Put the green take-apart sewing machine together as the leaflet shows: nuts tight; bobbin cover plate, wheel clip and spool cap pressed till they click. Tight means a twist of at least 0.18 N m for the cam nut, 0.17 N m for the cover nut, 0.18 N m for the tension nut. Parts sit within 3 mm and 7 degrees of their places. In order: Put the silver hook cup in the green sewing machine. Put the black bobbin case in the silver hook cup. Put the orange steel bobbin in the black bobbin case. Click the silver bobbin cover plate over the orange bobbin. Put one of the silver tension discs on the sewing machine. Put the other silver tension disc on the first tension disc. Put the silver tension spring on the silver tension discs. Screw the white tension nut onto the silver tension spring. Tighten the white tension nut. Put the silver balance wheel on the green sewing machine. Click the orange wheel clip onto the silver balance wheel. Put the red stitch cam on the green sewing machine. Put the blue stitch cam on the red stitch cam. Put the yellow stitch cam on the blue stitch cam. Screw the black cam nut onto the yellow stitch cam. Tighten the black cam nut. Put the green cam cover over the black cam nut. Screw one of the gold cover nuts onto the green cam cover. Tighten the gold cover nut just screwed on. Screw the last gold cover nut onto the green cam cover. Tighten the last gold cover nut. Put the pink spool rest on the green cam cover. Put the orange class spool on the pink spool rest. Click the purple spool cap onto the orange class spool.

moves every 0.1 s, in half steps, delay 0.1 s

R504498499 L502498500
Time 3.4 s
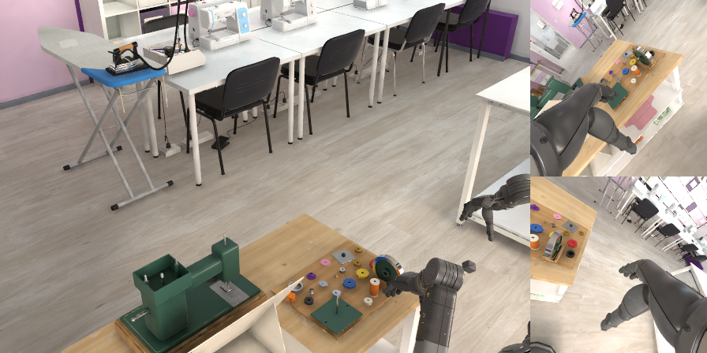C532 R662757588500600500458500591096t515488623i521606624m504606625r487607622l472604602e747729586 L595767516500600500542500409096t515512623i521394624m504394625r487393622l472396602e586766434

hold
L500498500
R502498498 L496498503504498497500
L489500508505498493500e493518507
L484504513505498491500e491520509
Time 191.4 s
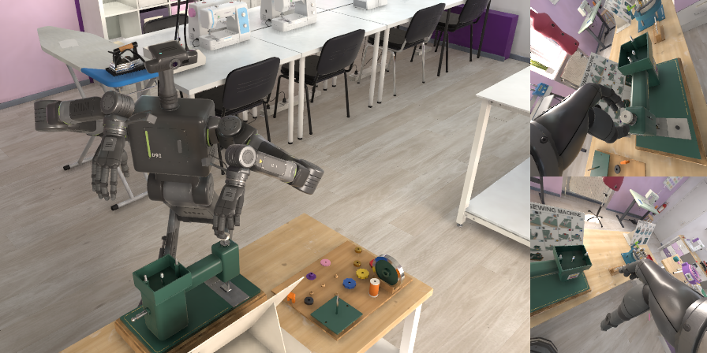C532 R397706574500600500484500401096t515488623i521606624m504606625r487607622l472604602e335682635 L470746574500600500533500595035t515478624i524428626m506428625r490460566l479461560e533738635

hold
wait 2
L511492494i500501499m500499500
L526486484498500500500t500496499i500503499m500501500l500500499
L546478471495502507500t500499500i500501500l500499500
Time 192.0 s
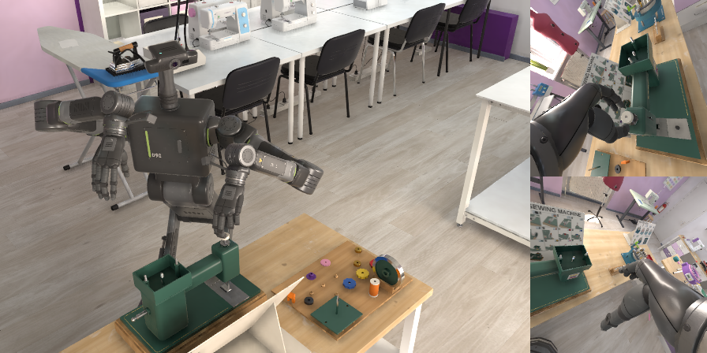C532 R397706574500600500484500401096t515488623i521606624m504606625r487607622l472604602e335682635 L470745573500600500533499595035t515478624i524429626m506428625r490460566l479461560e532738634

L559474461492506511500t500497500i500501500m500501500
L576470452489510518500t500494499i499503499m500503499r500500498l500500498
L585470446487512522500t500501500i500499500m500500501r500500501l500501500
L594474441484514525500r500500501
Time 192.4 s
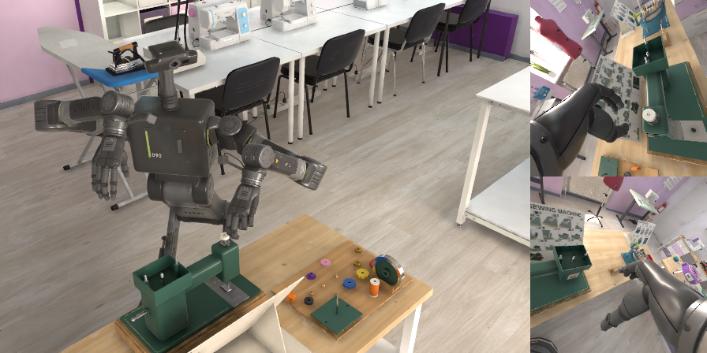C532 R398706574500600500484500401096t515488623i521606624m504606625r487607622l472604602e335682635 L481740565493600496536506593030t515475624i524431625m506429625r490459565l479460559e536736639

L596480443480514525500m500499501l500500501
L604490450478514526500
L609500461478514526500
L610518481479512521500
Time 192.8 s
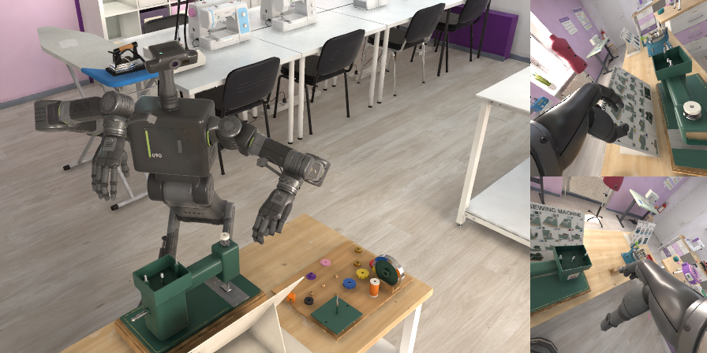C532 R397706574500600500484500401096t515488623i521606624m504606625r487607622l472604602e334682635 L500737553475596486542524587033t515477624i524429625m506429625r490460566l479461559e539737644

L608534502478512517500
L601546523479510511500
L595552538479508507500
L589554551482506501500
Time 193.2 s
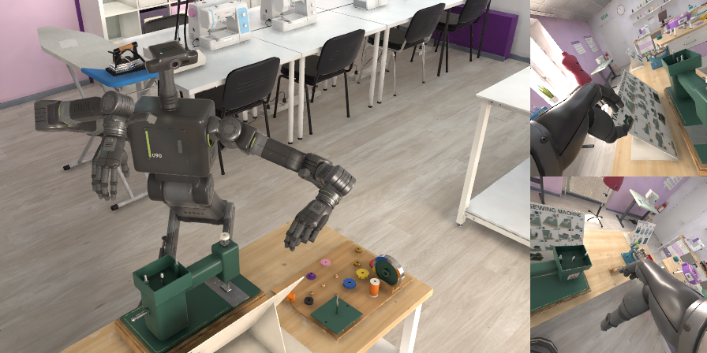C532 R398706574500600500484500401096t515488623i521606624m504606625r487607622l472604602e334682635 L522743551460588475545542579033t515477624i524429625m506429625r490460566l479461559e542740651

L584554558483506497500
L580556562486506488500
L579556567489504481500
L575554567492502473500
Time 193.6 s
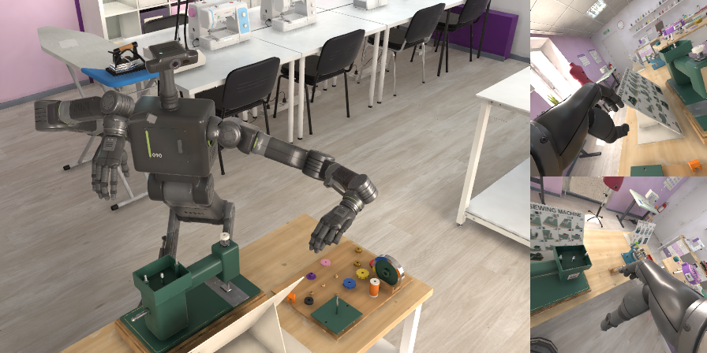C532 R398706574500600500484500401096t515488623i521606624m504606625r487607622l472604602e334682635 L540754561461585465548551571033t515477624i524429625m506429625r490460566l479461559e545744663

L573552568495502468500
L571550568496502462500
L571548566498502460500
L568546562500502460500
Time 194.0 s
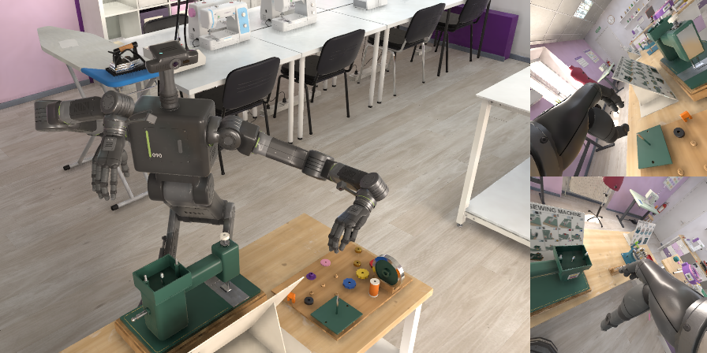C532 R398706574500600500484500401096t515488623i521606624m504606625r487607622l472604602e334682635 L556764574478589461558544568033t515477624i524429625m506429625r490460566l479461559e546749672

L568546560502502459500e500510538
L566544559504500459500
L568542558504500459500
L570540558504500459500
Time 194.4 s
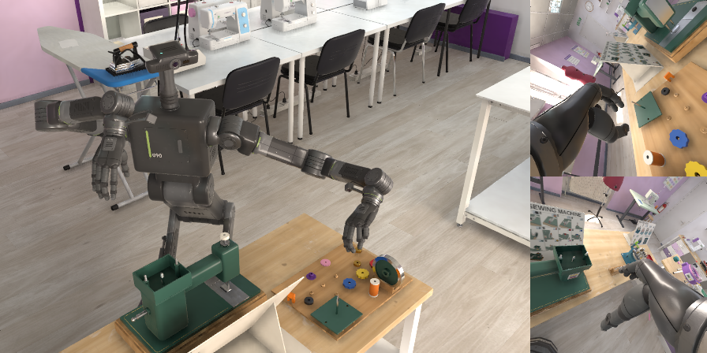C532 R398706574500600500484500401096t515488623i521606624m504606625r487607622l472604602e334682635 L571773586503592460569527567033t515477624i524429625m506429625r490460566l479461559e546752680

L571540556504502461500
L564536549505502467500
L557532540504502473500
L540528524503500481500
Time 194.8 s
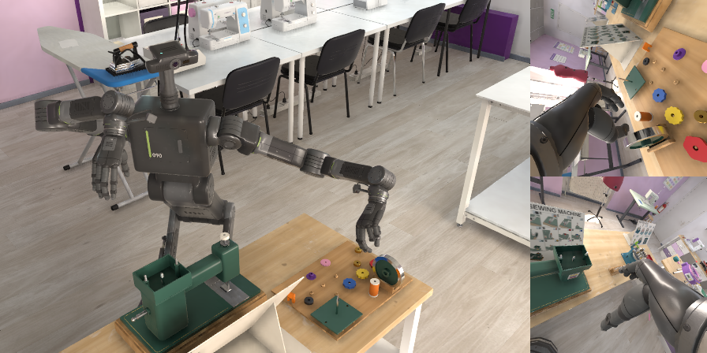C532 R398706574500600500484500401096t515488623i521606624m504606625r487607622l472604602e334682635 L586781597526589462574507567033t515477624i524429625m506429625r490460566l479461559e545755685

L526524508
L510516500
L502504500500500498500
L498498500
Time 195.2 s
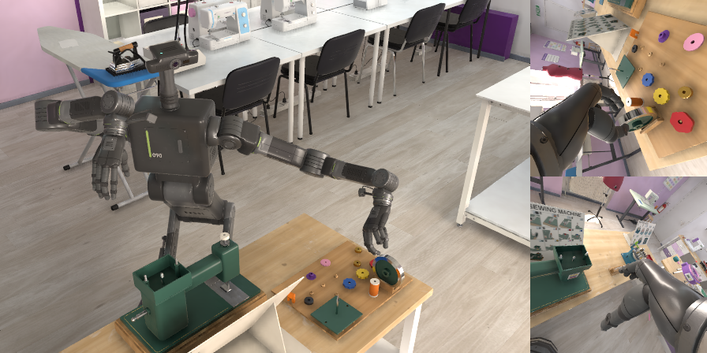C532 R398706574500600500484500401096t515488623i521606624m504606625r487607622l472604602e334682635 L593787600533587463574500567033t515477624i524429625m506429625r490460566l479461559e545755685

hold
hold
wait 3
L499504496
L501514492
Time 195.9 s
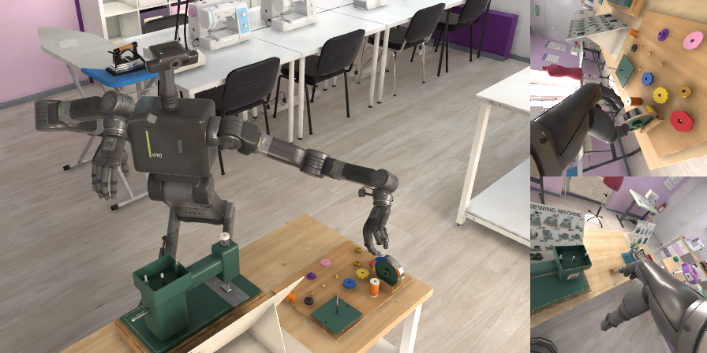C532 R398706574500600500484500401096t515488623i521606624m504606625r487607622l472604602e334682635 L593787600534587463574500567033t515477624i524429625m506429625r490460566l479461559e544755686

L506524487
L508528487
L510526486
L508524489
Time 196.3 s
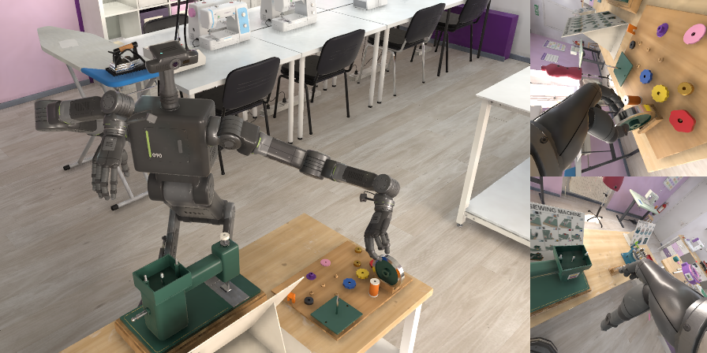C532 R398706574500600500484500401096t515488623i521606624m504606625r487607622l472604602e334682635 L595791598533587463574500567033t515477624i524429625m506429625r490460566l479461559e544755683

L507518491
L503514495
L502506498
hold
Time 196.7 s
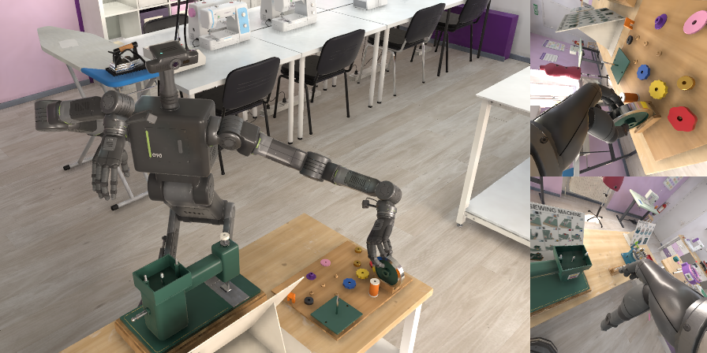C532 R398706574500600500484500401096t515488623i521606624m504606625r487607622l472604602e334682635 L596796596533587463574500567033t515477624i524429625m506429625r490460566l479461559e544755679

hold
hold
Lt500496500i500505500m500505500
hold
Lt500496500i500505500m500505500
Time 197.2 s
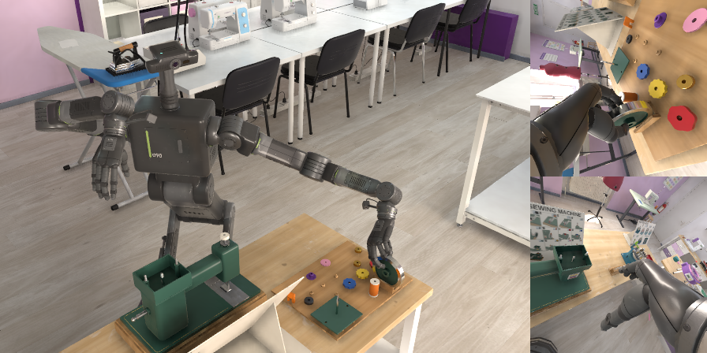C532 R398706574500600500484500401096t515488623i521606624m504606625r487607622l472604602e334682635 L597796596534587463574500567029t515476624i524431625m506431625r490460566l479461559e544755679

Lt500497500i500505500m500505500
Lt500497500i500505500m500505500
Lt500497500i500505500m500505500
Lt500497500i500505500m500505500
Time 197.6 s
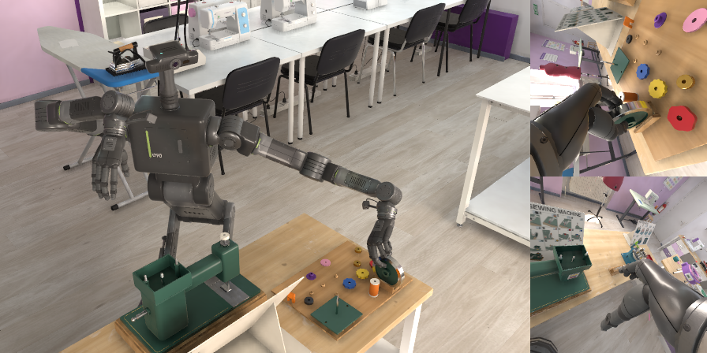C532 R398706574500600500484500401096t515488623i521606624m504606625r487607622l472604602e334682635 L597796596534587463574500567019t515472624i524437625m506437626r490460566l479461559e544755679

Lt500497500i500505500m500505500
Lt500497500i500505500m500505500
Lt500496500i500505500m500506500
Li500505500m500506500
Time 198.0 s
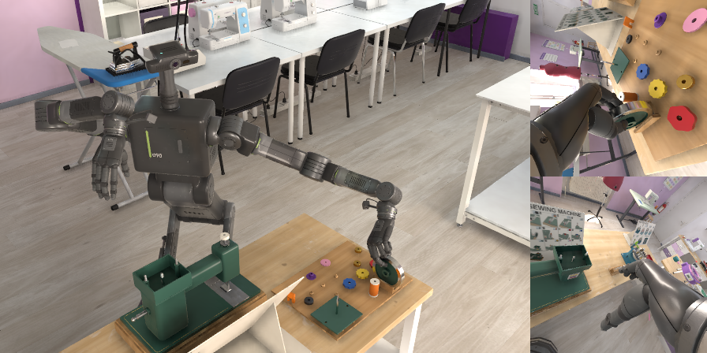C532 R398706574500600500484500401096t515488623i521606624m504606625r487607622l472604602e334682635 L597796596534587463574500567010t516468624i524443626m506443626r490460566l479461559e544755679

Lt499496501i500506500m500506500
Lt499496500m500500499
Lt500495499i499503499m500503498
Lt502482493i497509496m499509495r500500497l500500498
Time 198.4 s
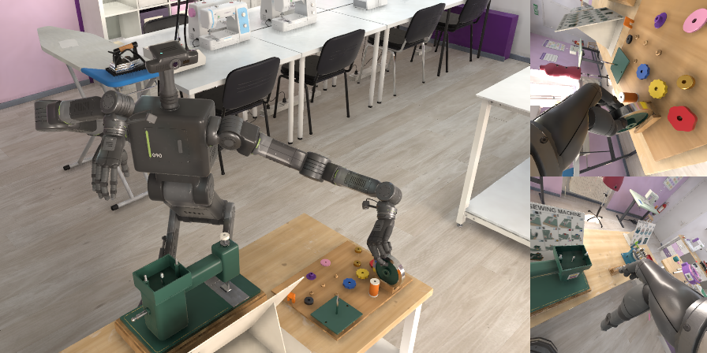C532 R397706574500600500484500401096t515488623i521606624m504606625r487607622l472604602e334682635 L597796596534586463574500567005t515466625i525447627m506447626r490460566l479461559e544755679

Lt504471486i495515492m499515492l501500497
Lt504469485i495517492m499516491r500500497
Lt504469485i496517492m499517491r500500497l501499497
Li496518492r500500497
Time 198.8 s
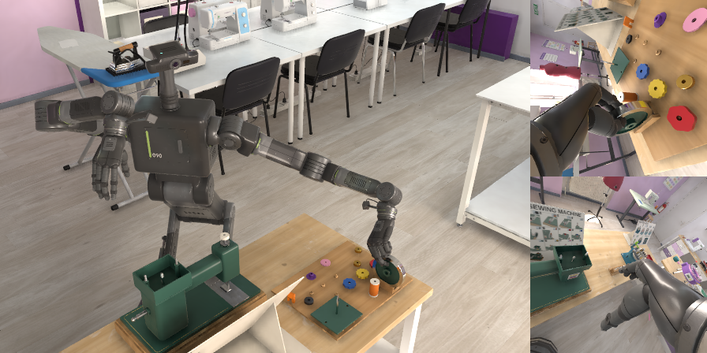C532 R398706574500600500484500401096t515488623i521606624m504606625r487607622l472604602e334682635 L597797595533587463574500567000t516463624i525448625m504449625r490460563l479461557e544755679

L496496503i493517492r500500497l500500498
Lm498515491r500500497l500500498
L496494503
L496480503i499518492r500499497l500499498e507486503
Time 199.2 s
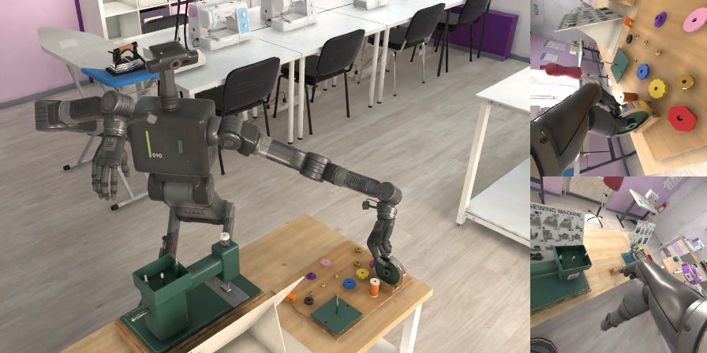C532 R398706574500600500484500401096t515488623i521606624m504606625r487607622l472604602e334682635 L597797595534586462574500567000t516463624i519448625m507449625r490460560l479460554e544755679

L496460503
L488436504
L477424506t502469485i496516492r499499498l500499499
L447420512
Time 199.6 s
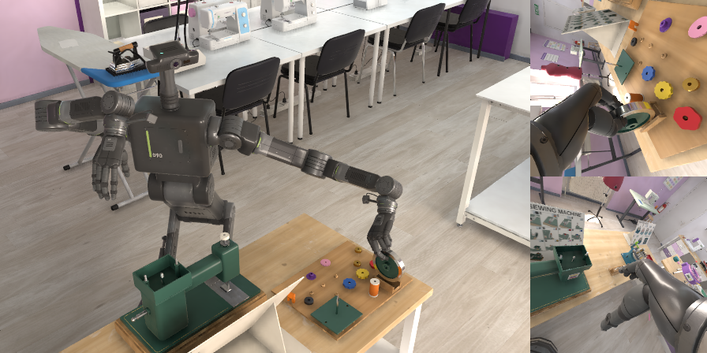C532 R398706574500600500484500401096t515488623i521606624m504606625r487607622l472604602e334682635 L596791596533587463574500567000t517464624i524449625m506449625r490459557l479459552e545753681

L421424514
L403430513497504505500i494513494m498516491r500499499l500499499
L400436505491510509500
L398440495488516512500e490518516
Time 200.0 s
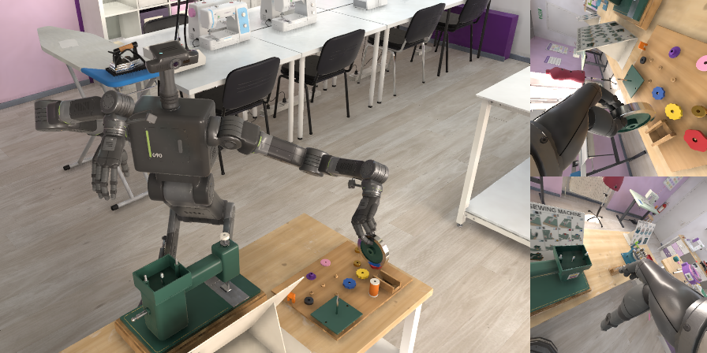C532 R397706574500600500484500401096t515488623i521606624m504606625r487607622l472604602e334682635 L580775598532587461575502566000t517464624i524448625m507449626r490458556l478458551e544756689

L399442487486518514500i497517492r500499500e493514507
L398446479484522517500e493514497
L399448475483522519500e492516487
L400450467481524519500e495512481
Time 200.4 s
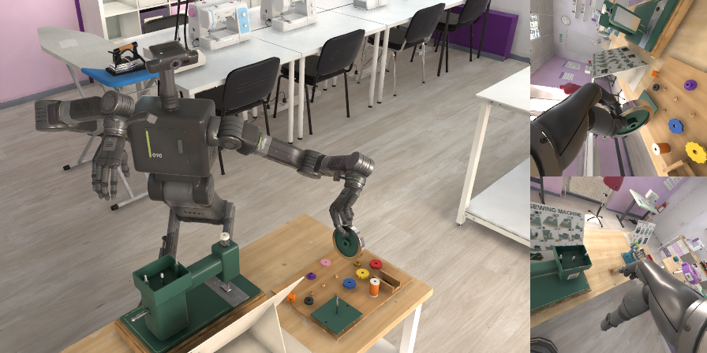C532 R398706574500600500484500401096t515488623i521606624m504606625r487607622l472604602e334682635 L560765595518585450582516555000t517464624i520448625m507450625r490457556l478458551e542759691

L401454461481524519500t501469485m498514491
L402458454481526519500
L403458450481524519500
L407462446481524519500
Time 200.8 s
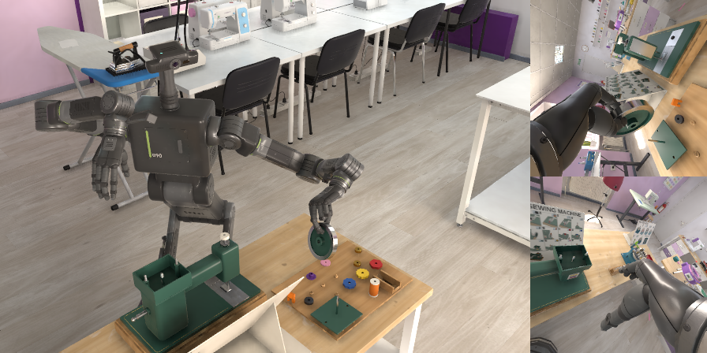C532 R398706574500600500484500401096t515488623i521606624m504606625r487607622l472604602e334682635 L540756586498579438587532538000t517464624i520448625m507450625r490457556l478458551e542761686

L406466442481522519500
L409470437482522517500t500469485e501492451
L409470433484520515500e502486445
L412472431486518514500e499484439
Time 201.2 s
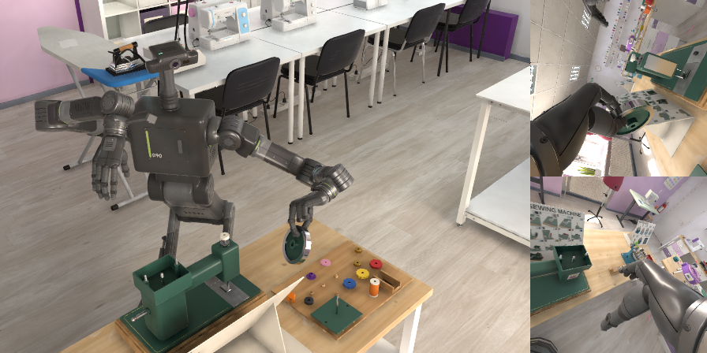C532 R398706574500600500484500401096t515488623i521606624m504606625r487607622l472604602e334682635 L521750574479570432587546520000t516464624i520448625m507450625r490457556l478458551e541761677

L412476429486514512500e492488434
L412480427487512510500e487490429
L413480424491510507500t499469485
L413482422493506507500
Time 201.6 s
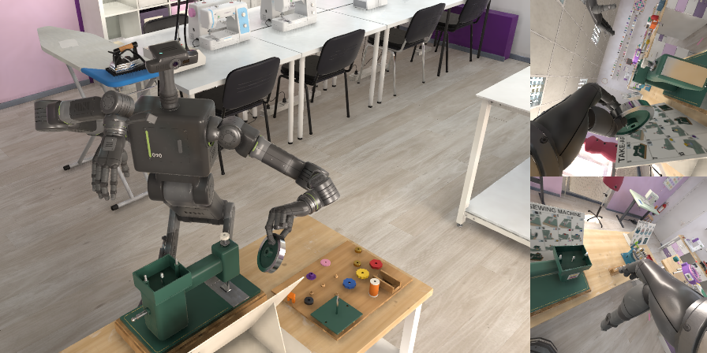C532 R398706574500600500484500401096t515488623i521606624m504606625r487607622l472604602e334682635 L503747559467563430584553508000t516464624i520448625m507450625r490457556l478458551e541757665

L413484422495504505500
L411488423498500500500
L411490423502498498500
L409492423503494495500
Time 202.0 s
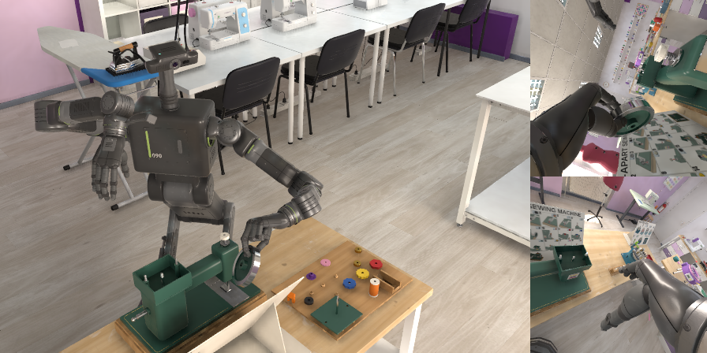C532 R398706574500600500484500401096t515488623i521606624m504606625r487607622l472604602e334682635 L486745543464562430584555505000t516464624i520448625m507450625r490457556l478458551e534757647

L407496423507490493500
L408498425509486491500t498469485m498515491
L406500427511484490500
L404504430512484488500
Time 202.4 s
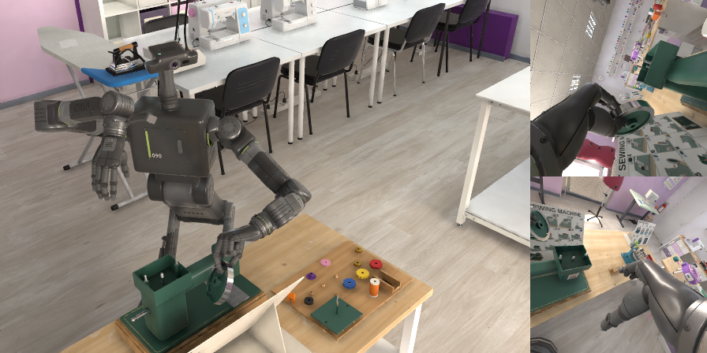C532 R397706574500600500484500401096t515488623i521606624m504606625r487607622l472604602e334682635 L468746527472568432586550514000t516464624i520448625m506450625r490457556l478458551e522755631

L401506432514482486500
L397512435516478483500
L396514441516476483500
L393520448518476483500
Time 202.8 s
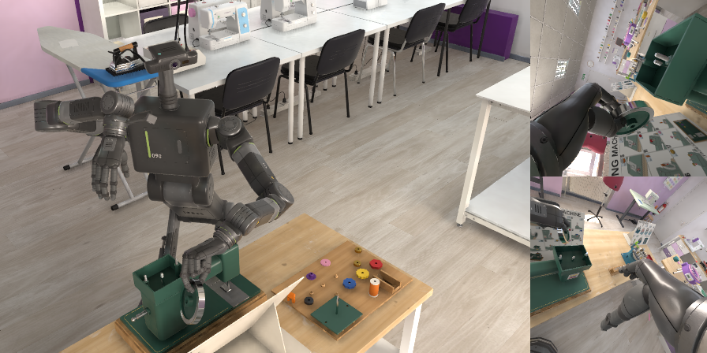C532 R397706574500600500484500401096t515488623i521606624m504606625r487607622l472604602e334682635 L449749514487577438587539530000t515464624i520448625m506450626r490457556l478458551e507749617

L392524454518476483500
L387530463517476481500
L389534473517476481500
L385538487517478481500t498469485m499515491
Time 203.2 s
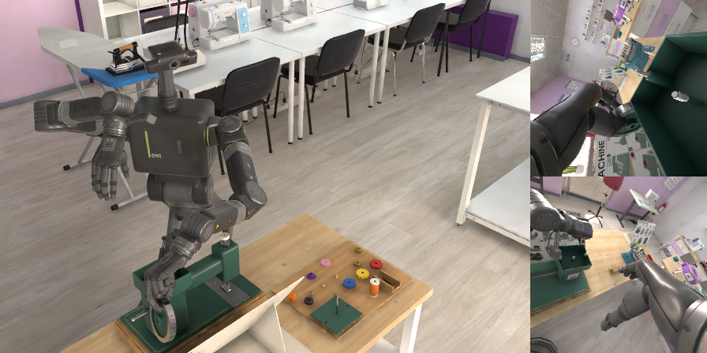C532 R397706574500600500484500401096t515488623i521606624m504606625r487607622l472604602e335682635 L429756505505586449585523548000t515464624i520448625m506450626r490457556l478458551e486742606

L387542501517478481500
L392544519516478483500
L402544533514480484500
L424540546510486488500
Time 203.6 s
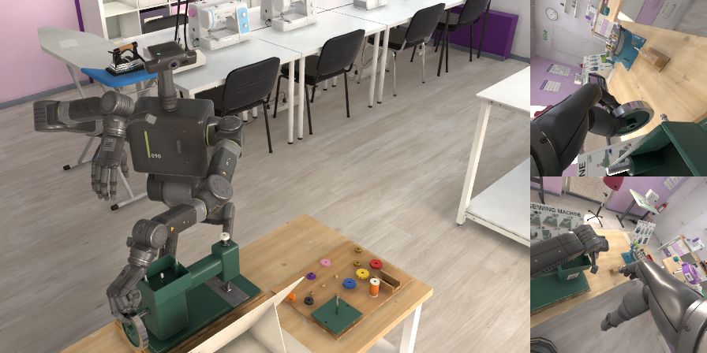C532 R397706574500600500484500401096t515488623i521606624m504606625r487607622l472604602e335682635 L408766506522590462578507562000t515464624i520448625m506449626r490457556l478458551e459733604

L447530551507490491500
L481520547e516526502
L502508538t497470485e538524496
L512502524
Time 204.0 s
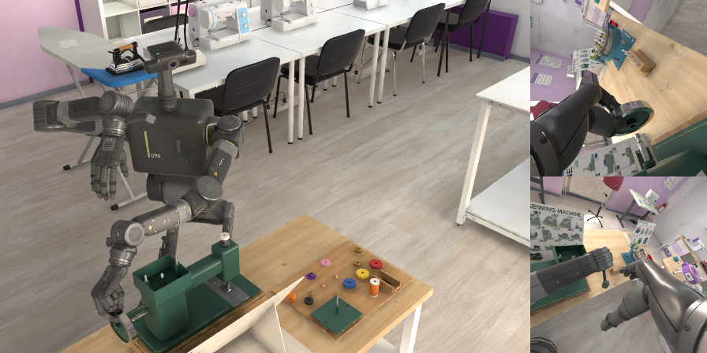C532 R397706574500600500484500401096t515488623i521606624m504606625r487607622l472604602e335681636 L399772515529590467574501567000t515464624i520448625m506449626r490457556l478458551e452736605

hold
hold
hold
hold
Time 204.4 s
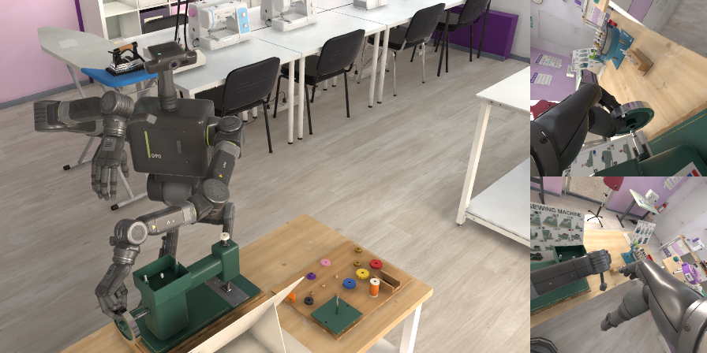C532 R397706574500600500484500401096t515488623i521606624m504606625r487607622l472604602e335682635 L400773516529590467574501567000t514464624i520448625m506449626r490457556l478458551e457738605

hold
L503494504
L505494503
hold
hold
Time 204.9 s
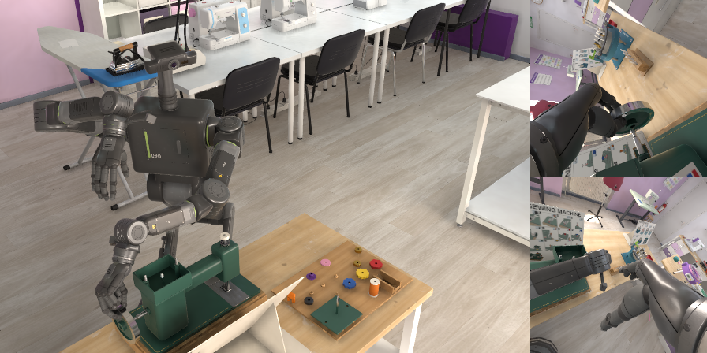C532 R397706574500600500484500401096t515488623i521606624m504606625r487607622l472604602e335682635 L400772516529590467575501567000t514464624i520448625m506449626r490457556l478458551e457738605

hold
hold
hold
L501494504
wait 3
L501494504502502498500
L499494504503506495500
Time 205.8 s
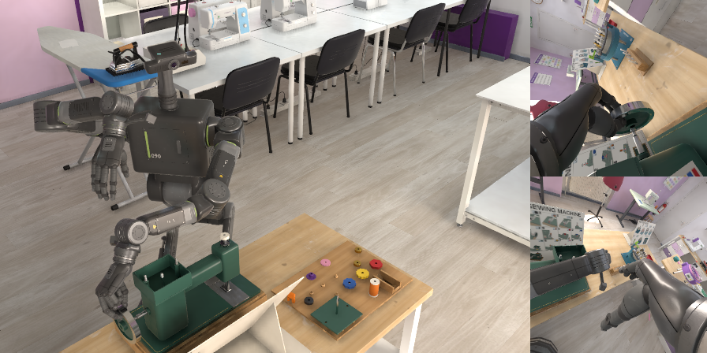C532 R397706574500600500484500401096t515488623i521606624m504606625r487607622l472604602e335682635 L401772516529590467575501567000t514464624i520448625m506449626r490457556l478458551e457738605

L498492502503508495500
hold
L503494504502500498500t497470485i499516493m499516490
L503494508
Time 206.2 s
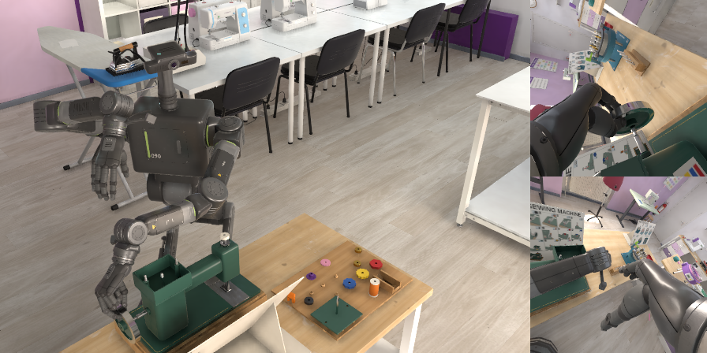C532 R397706574500600500484500401096t515488623i521606624m504606625r487607622l472604602e335682635 L401772516529590468577497564000t514464624i520448625m506449626r490457556l478458551e456737605

L505494507i498513494
L507494507t500469485i497502499m499518488
L509494509
L509494509t504470486i498508496
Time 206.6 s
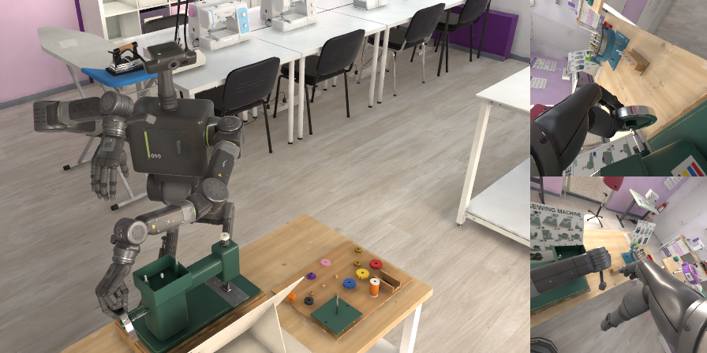C532 R397706574500600500484500401096t515488623i521606624m504606625r487607622l472604602e335682635 L401772517530590469577497564000t509463623i523450625m506448626r490457556l478458551e457737605

L507494509
L507494509
L506492511t504471487i497510496
L506492511
